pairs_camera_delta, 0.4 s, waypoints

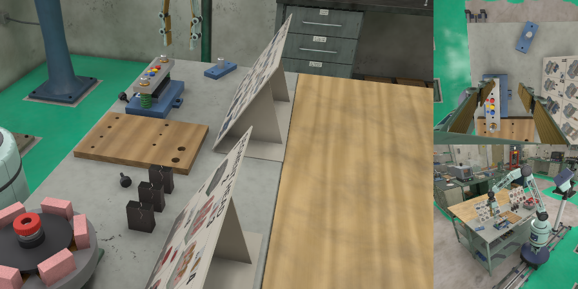R -115 -331 1361, -4 84 54, 93 23 -29, 76. Base. Camera 1515, 2 -83 -56

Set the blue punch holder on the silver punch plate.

position x=+91 y=-18 z=+115 rotation rx=+0.3 ry=+9.4 rz=+5.1 | base forward=+0 left=+0 turn_left=+0.0
